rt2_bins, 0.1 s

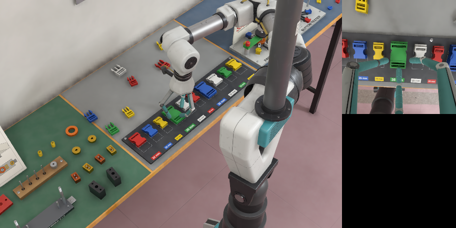R 378 -144 42, 7 -1 -100, -55 -83 -3, 42, tips 0 -38 200, 33 19 200, -6 3 199. Camera -310 765 1362, 41 -51 -76, -79 -61 -1

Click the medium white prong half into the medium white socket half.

0 146 124 128 128 128 128 195 128 128 128 128 128 128 128 128 128
